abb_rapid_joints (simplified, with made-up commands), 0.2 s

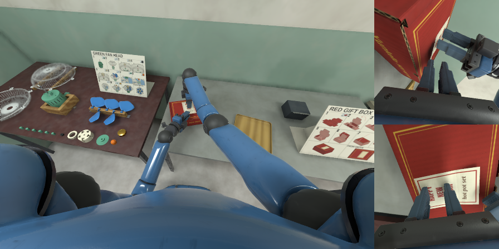R joints -23 55 44 0 -99 -81, 668 32 92, 0 0 -100, -97 -25 -1, 31. L joints -16 -7 112 21 -31 -99, 568 35 109, 87 -44 -24, 30 7 95, 14. Torso joints 595. Base. Camera 98 4 729, 54 4 -84, 7 -100 0
T_ROB_R: MoveAbsJ [-22.8,55.0,43.9,0.1,-98.6,-81.4], v10, fine, tool0;
T_ROB_R: g_MoveTo 30.6;
T_ROB_L: MoveAbsJ [-15.6,-7.3,112.4,21.2,-31.2,-99.4], v10, fine, tool0;
T_ROB_L: g_MoveTo 14.2;
Set_torso [594.7];
Set_base [0.0,0.0,0.0];

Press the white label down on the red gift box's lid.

T_ROB_R: MoveAbsJ [-22.8,53.2,49.3,0.3,-102.4,-81.4], v150, fine, tool0;
T_ROB_R: g_MoveTo 30.3;
T_ROB_L: MoveAbsJ [-14.7,-11.0,117.6,21.9,-32.8,-100.0], v150, fine, tool0;
Set_base [0.0,0.1,0.0];
